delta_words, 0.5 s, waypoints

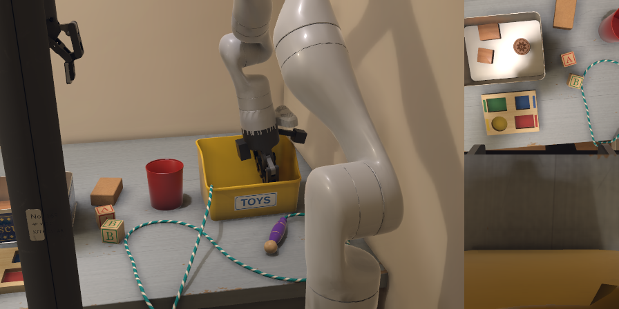R 76 552 1154, 17 99 3, 22 0 -98, 23. L -329 260 984, 0 100 0, 100 0 8, 85. Camera 589, 0 38 92, 100 1 0

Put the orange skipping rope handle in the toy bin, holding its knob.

R down 4 tipaway 0 close 23 L right 0
